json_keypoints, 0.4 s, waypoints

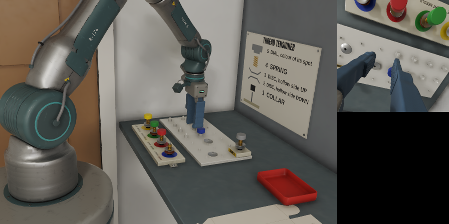R 571 -194 78, 3 2 -100, 76 65 3, 39. Base. Camera -549 -507 517, 89 32 -33, 34 -94 2
{"arm": {"points": [568.2, -196.5, 197.5, 548.7, -213.3, 76.6, 593.8, -174.9, 78.5]}, "base": [0.0, 0.0, 0.000]}

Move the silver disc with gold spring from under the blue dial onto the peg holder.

{"arm": {"points": [423.9, -167.2, 194.5, 411.5, -177.2, 72.0, 456.4, -139.0, 78.7]}, "base": [0.2, 0.0, 0.000]}
